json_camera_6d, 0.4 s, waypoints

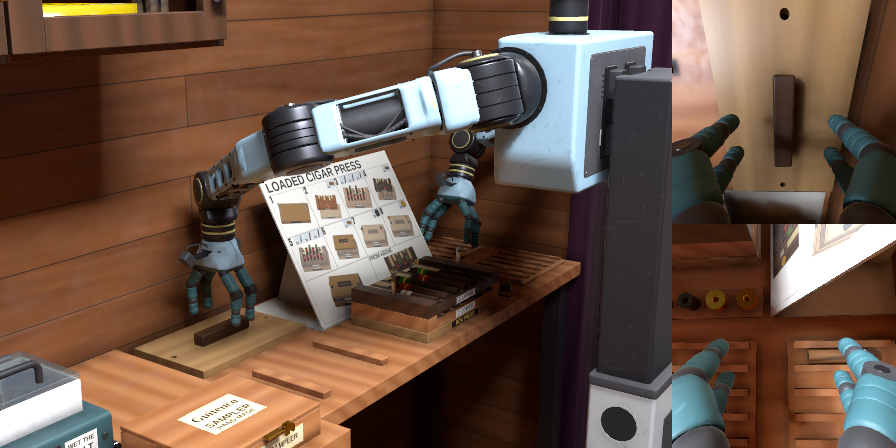R 251 29 2081, -23 97 -12, -80 -11 60, 106, tips 19 -61 131, 19 61 132, -19 61 131, -19 -61 131. L -204 153 1646, 1 97 24, -80 -14 58, 85, tips 19 51 131, 19 -51 131, -19 -50 131, -19 51 131. Base. Camera 617, -1 -97 -25
{"right": {"position": [0.251, 0.029, 2.081], "rotation": [-0.562, -0.233, -0.793, -0.796, -0.109, 0.596], "gripper": 0.106, "thumb": [0.019, -0.061, 0.131], "index": [0.019, 0.061, 0.132], "middle": [-0.019, 0.061, 0.131], "ring": [-0.019, -0.061, 0.131]}, "left": {"position": [-0.204, 0.153, 1.646], "rotation": [-0.601, 0.200, -0.774, -0.799, -0.141, 0.584], "gripper": 0.085, "thumb": [0.019, 0.051, 0.131], "index": [0.019, -0.051, 0.131], "middle": [-0.019, -0.050, 0.131], "ring": [-0.019, 0.051, 0.131]}, "base": [0.000, 0.000, 0.000]}

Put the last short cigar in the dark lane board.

{"right": {"position": [0.174, 0.037, 2.121], "rotation": [-0.554, -0.254, -0.793, -0.796, -0.118, 0.594], "gripper": 0.107, "thumb": [0.019, -0.062, 0.131], "index": [0.019, 0.061, 0.131], "middle": [-0.019, 0.062, 0.131], "ring": [-0.019, -0.061, 0.131]}, "left": {"position": [-0.205, 0.154, 1.646], "rotation": [-0.601, 0.201, -0.774, -0.799, -0.140, 0.584], "gripper": 0.086, "thumb": [0.019, 0.051, 0.131], "index": [0.019, -0.051, 0.131], "middle": [-0.019, -0.051, 0.131], "ring": [-0.019, 0.051, 0.131]}, "base": [0.000, 0.000, 0.000]}
